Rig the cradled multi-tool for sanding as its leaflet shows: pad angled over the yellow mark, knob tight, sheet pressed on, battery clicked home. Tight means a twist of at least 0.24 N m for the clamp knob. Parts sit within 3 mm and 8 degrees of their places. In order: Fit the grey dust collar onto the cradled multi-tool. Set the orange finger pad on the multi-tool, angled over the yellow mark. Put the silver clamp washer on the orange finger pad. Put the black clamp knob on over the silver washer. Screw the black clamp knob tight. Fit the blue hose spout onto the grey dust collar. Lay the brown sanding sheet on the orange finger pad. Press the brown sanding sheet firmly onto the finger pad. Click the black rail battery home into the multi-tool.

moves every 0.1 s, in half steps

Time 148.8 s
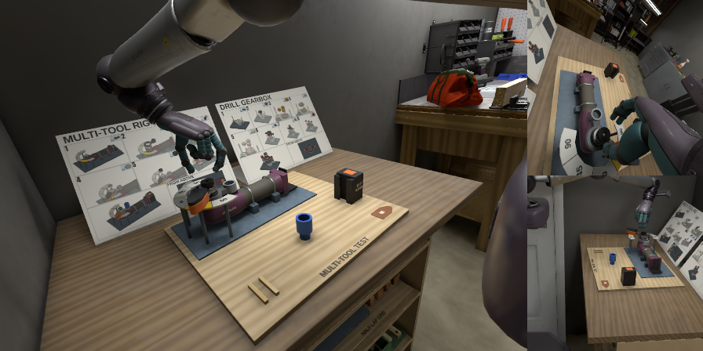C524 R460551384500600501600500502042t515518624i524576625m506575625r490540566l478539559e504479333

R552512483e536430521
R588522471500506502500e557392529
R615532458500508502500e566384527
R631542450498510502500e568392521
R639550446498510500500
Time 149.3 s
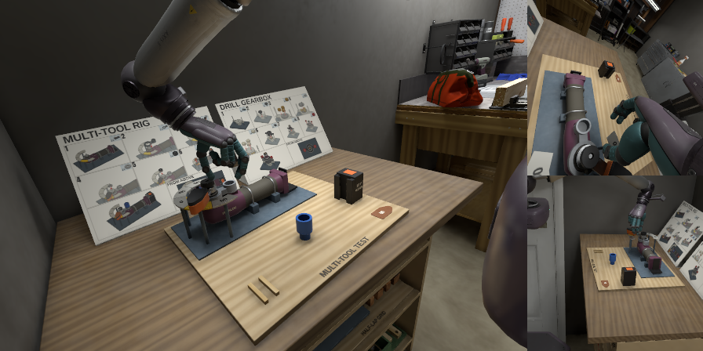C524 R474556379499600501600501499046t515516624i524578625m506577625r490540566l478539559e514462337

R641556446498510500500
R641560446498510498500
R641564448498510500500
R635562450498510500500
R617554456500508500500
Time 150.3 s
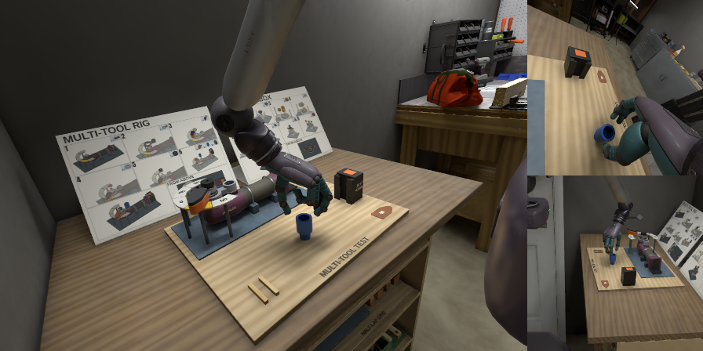C524 R512573365499600500599501490046t515516624i524578625m506577625r490540566l478539559e528449342

hold
hold
hold
R502512500500502500500
R502526500
R502538500e482532506
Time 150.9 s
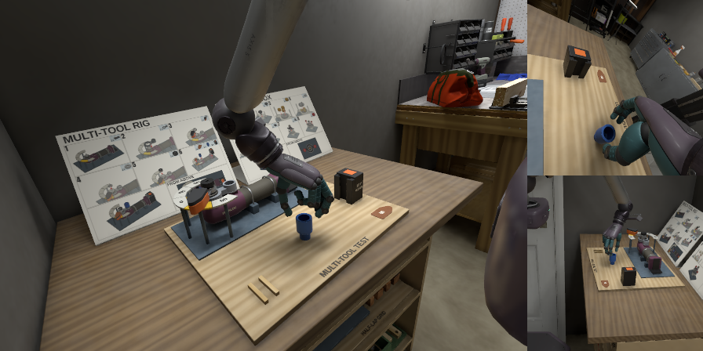C524 R513575365500600500599500489046t515516624i524578625m506577625r490540566l478539559e528450342

R502540500t500505500i500496500m500495500
R502530498500500500500
R502518498t500505500i500496500m500495500
Rt500504500i500496500m500495500
Rt500503500i500496500m500495500
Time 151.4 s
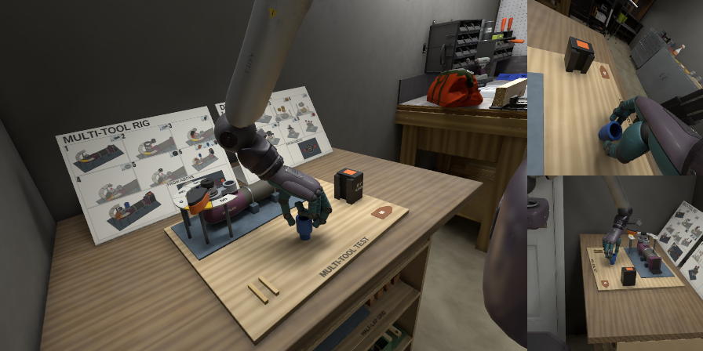C524 R513580365500600500599500489035t515522624i524572625m506571625r490540566l478539559e526454343

Rt500503500i500496500m500495500
Rt500499500i500496500m501500500
Ri500496500
Ri500496500
Rt501506499i499499500m500496499
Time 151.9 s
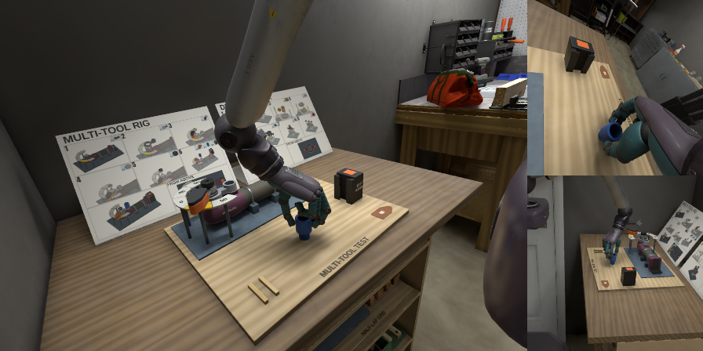C524 R513581365500600500599500489032t515521624i524567625m507569625r490540566l478539559e525454343

R500498500500498500500t502516497i499496499m499492498r500500497l500500498
R490482508500490500500t502520495i499494498m499491497l501500497
R476462518500476500500t501518496i499493498r500500497
R449440537500452500500i499491498m500490497r500500497l501501497
R425426551500430500500r500500497
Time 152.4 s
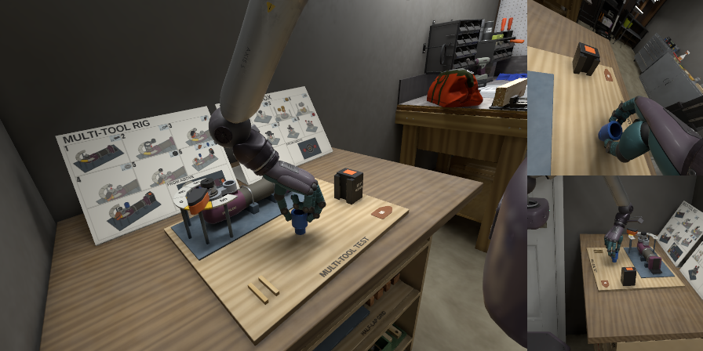C524 R509577367500600500600500499028t515525624i524568625m506567625r490540562l479539556e525452341

R405418564500412500500r500500497l500501498
R395416570500404500500r500500497l500500498
R391416574500400500500e491468470
R391418574502398500500t501520494i498490497m499490496r500501497l500501498
R391422574502398500500t501523494i498489497m499489496
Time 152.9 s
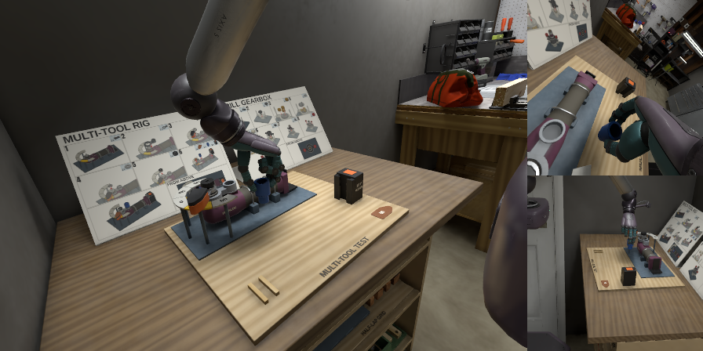C524 R490561380500600499583501556028t515524624i524567625m506567625r490541558l479540553e524446336

R393434572502400500500t502525492i498488496m499488495
R407454564502414500500r499501499l500501499
R429476549502432502500
R455492533502454502500m500488495r500501499
R474500518500474502500
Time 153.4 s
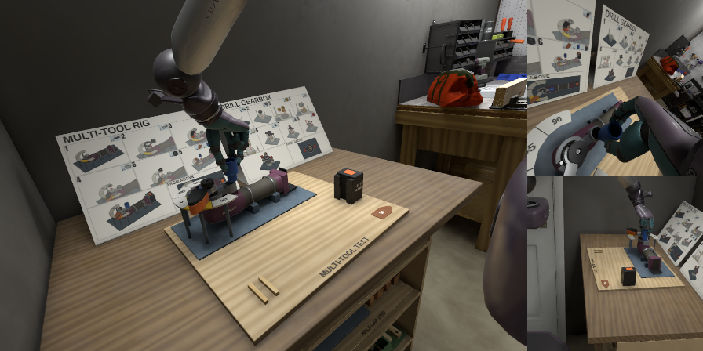C524 R473553392501600500542500591027t515525624i523567625m506567625r490542556l478542551e525444336

Rt501521494i499489497m500489496r500501499
Rt500517496i499491498m500491497
hold
hold
R504502498i499492498
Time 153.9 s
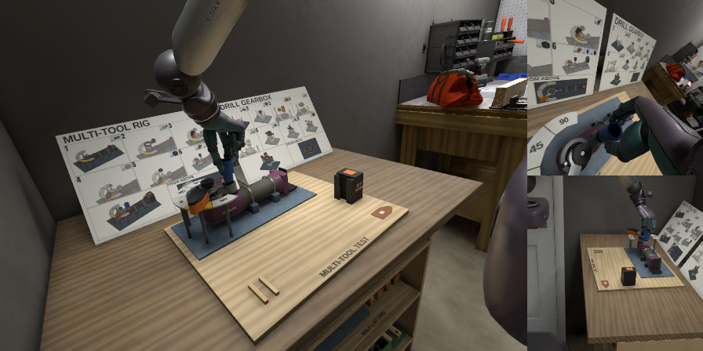C524 R471553393500600500537500593028t514524624i523567625m506567625r490543556l478542551e525445336

R504506498
R502512498
R502518500
R502522500
R502524500
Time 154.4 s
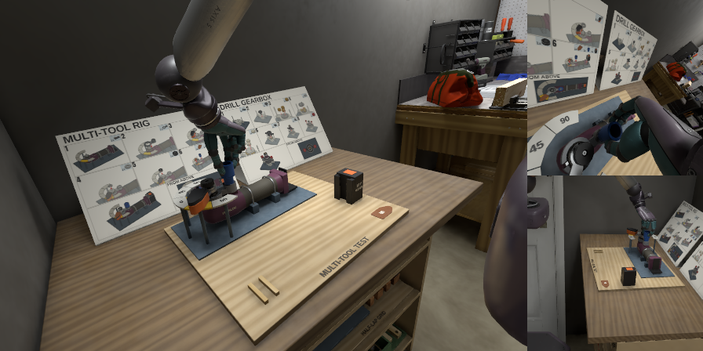C524 R471556393500600500537500593028t514524624i523567625m506567625r490543556l478542551e524447337

R502524500
R502522500
hold
hold
hold
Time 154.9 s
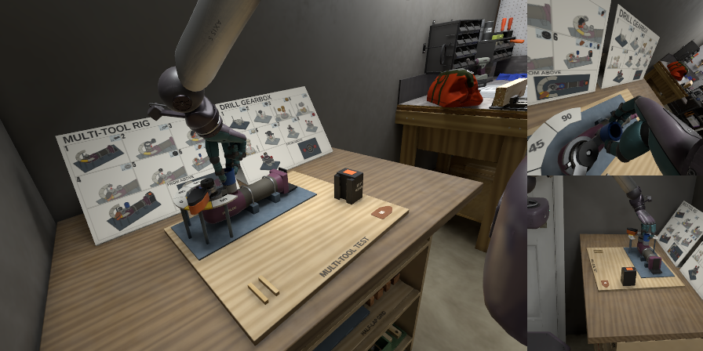C524 R471560393500600500537500593028t514524624i523567625m506567625r490543556l478542551e523449338

hold
Rt500509498i500496499m500496498
Rt500499500i500499500m500499500
Rt500498500i500502500m500502500
R504494498t500496500i500504500m500504500
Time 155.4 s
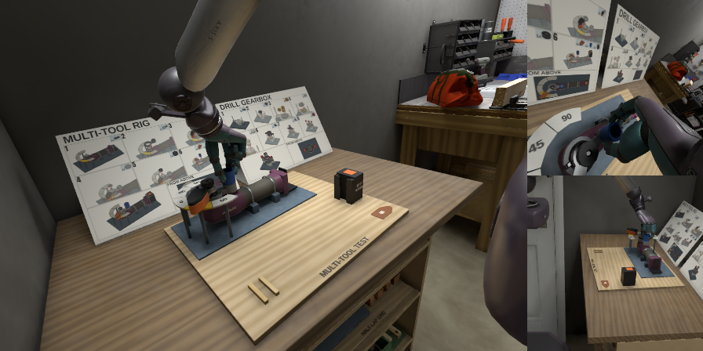C524 R471560393500600500537500593032t514521624i524568625m506568625r490543556l478542551e523449338

R502480498t500493500i500509500m500510500r500499502l500499501
R502460498t501494500r500498506l501497503
R502440498t501498500m500505500r500499504l500499504
R504432498l500499503
R504446498r500499505l500501504
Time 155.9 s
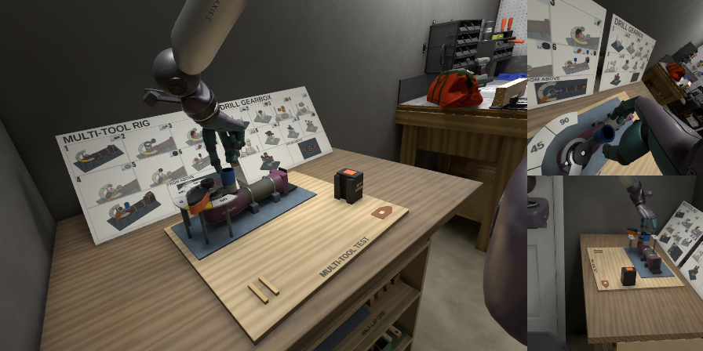C524 R471552393500600500537500593045t515517624i524577625m506577625r490541560l478540555e525445337

Rr500499505
Rr500499504
R502494500r500500502l500500501
hold
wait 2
Rl501499501
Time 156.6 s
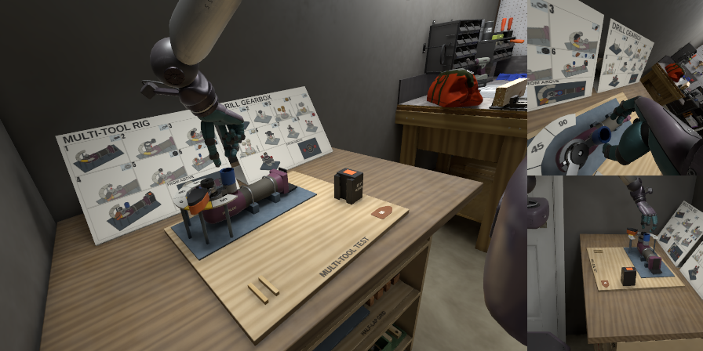C524 R471549393500600500537500593045t515517624i524577625m506577625r490540566l479540559e527443336

hold
R502496500
Rl500499501
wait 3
Rt500499500i500501500m500499500
Rt500493501i498509502m499489495
Rt500483501i495519501m499475479
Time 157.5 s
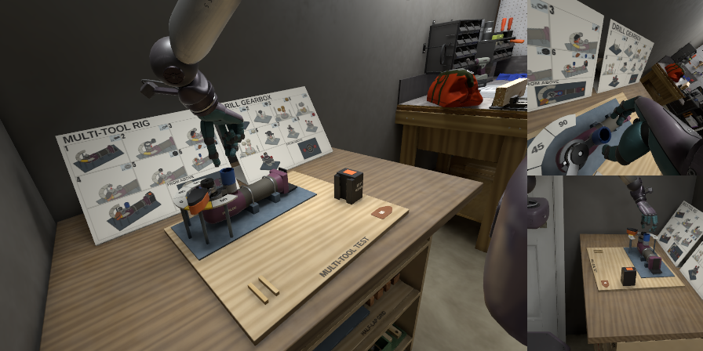C524 R471549393500600500537500593049t515512625i522583627m505569622r490540566l478539560e527443336

Rt501476499i495523499m500470460
Rt501479498i494518497m501482462
Rm501493476
Rm501499489
Ri499502499m500499494
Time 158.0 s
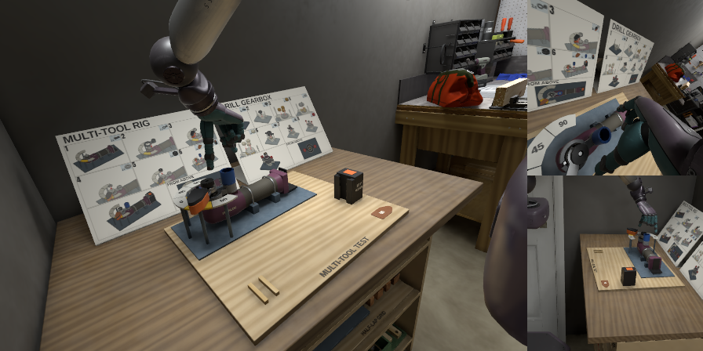C524 R471549393500600500537500593071t516488623i516604624m506544577r490540566l478539560e527443336

hold
hold
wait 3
R526506498500492500500t500514501i500490501e508488494
R550512493500484500500t500516500i500488501
R582520491500474500500t500514497i500489498
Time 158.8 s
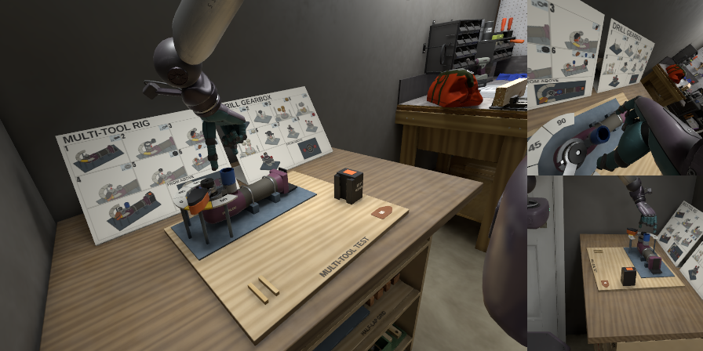C524 R473550393500600500535500594054t516500624i515594626m506543574r490540566l478539560e528441335

R604526488500468500500t500510492i500491490
R616530486500464502500t500512484i500488482
R622532486500462502500t500510486i501489485
R622532484500460500500t499503498i500499501
R624532484500460500500t500510497i501492499m500500498r500500498l500501498
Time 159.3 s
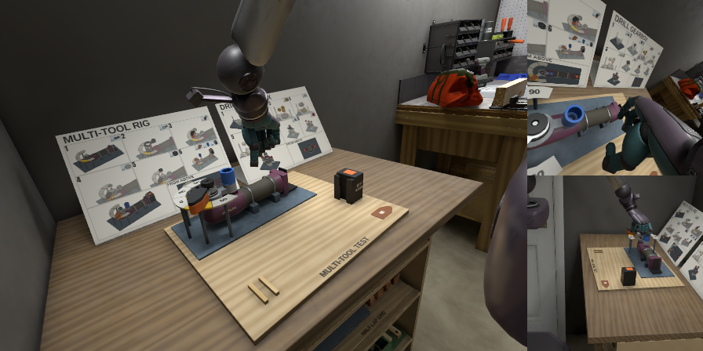C524 R493555391500600501512499599030t516516609i516578611m506543574r490540566l478539560e538433334

R624532482500460500500t500501499i500499498m501500500r499500500l501500500
R624534482498462500500t501509496i502490493m500500498r500500498l501500499
R624534480498462500500t500497498i500502498m500500501r500500501l500500501
R624534480498460500500e615504550
R622534480498460500500e641512558
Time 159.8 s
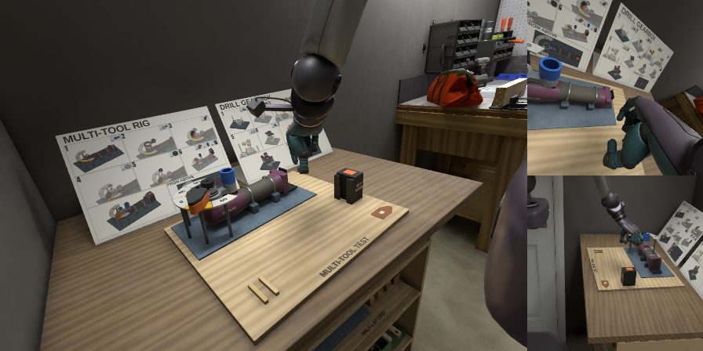C524 R516562388500600500487500599024t516520607i516574607m506543574r490540566l478539559e550430337

R622534482500460500500
R620532484500460500500
R618530484500460502500
R618532484500458502500
R620532484500460502500
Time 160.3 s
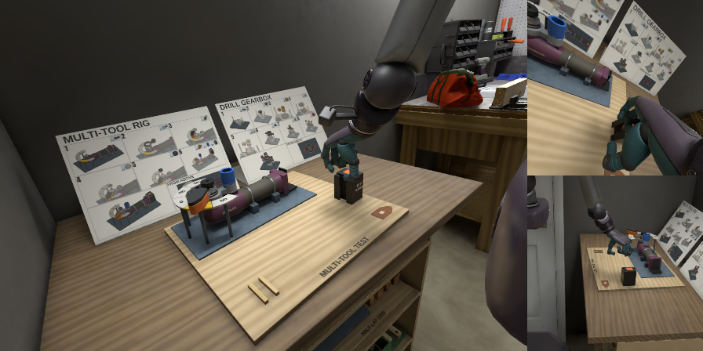C524 R539568385500600500462500592026t516518606i516575607m506543574r490540566l478539560e580434345

R622534484500460502500
R618538486502462500500
R600556488502468500500
R576576491502474500500
R546584491
